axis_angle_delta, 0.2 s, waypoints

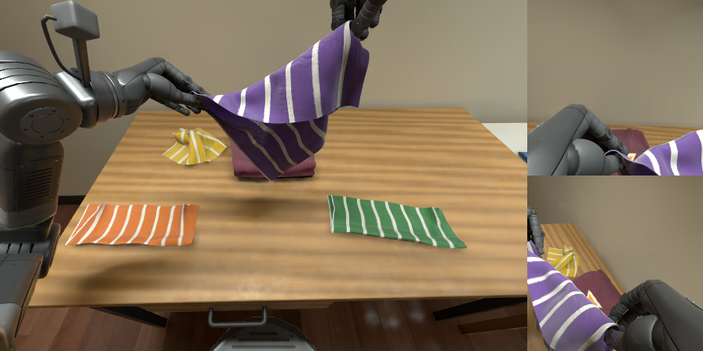R 461 -121 1274, -2 3 -100, 90 44 0, 0, tips 17 43 124, 21 59 124, 4 53 126, -12 51 122, -28 53 109. L 479 112 1165, 27 -74 -62, -96 -18 -20, 0, tips 14 -42 125, 23 -51 126, 3 -47 125, -12 -47 122, -28 -49 110. Base. Head 0 46. Camera 121 0 1374, 65 0 -76, 0 -100 0

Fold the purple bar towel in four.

right position: 0.0 -0.4 -1.4; rotation: 0.76 0.28 -0.58 2.0; thumb: 0.2 2.5 -1.3; index: -0.1 -1.1 -0.4; middle: 0.1 -1.1 -0.5; ring: 0.0 0.1 0.0; little: 0.0 0.0 0.0
left position: 0.1 0.9 1.6; rotation: 0.90 0.41 -0.13 7.9; gripper: 0.0; thumb: 0.4 -3.1 -1.5; index: -0.4 1.8 -0.8; middle: 0.1 0.7 -0.4; ring: 0.0 -0.1 0.0; little: 0.0 0.0 0.0
base: 0.0 0.0 0.0
